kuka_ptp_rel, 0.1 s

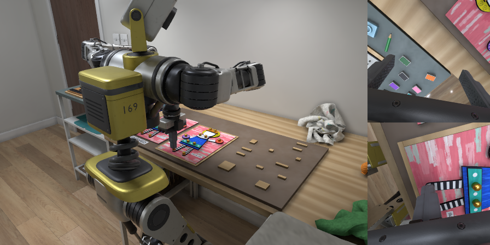R joints 84 -5 -109 118 76 -76 31, 197 59 46, 0 0 -100, 100 8 0, 0. L joints 103 76 -111 90 93 -82 -42, 420 462 130, 0 0 -100, -82 -57 0, 110. Torso joints 391. Base. Camera -427 -668 555, 63 67 -40, 72 -70 -3

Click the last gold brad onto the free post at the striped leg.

R: PTP_REL {A1 -0.61, A2 -0.17, A3 -0.73, A4 -0.64, A5 -0.67, A6 0.43, A7 -0.16}
L: PTP_REL {A1 -0.05, A2 -0.08, A3 -0.01, A4 -0.20, A5 0.08, A6 0.03, A7 -0.13}
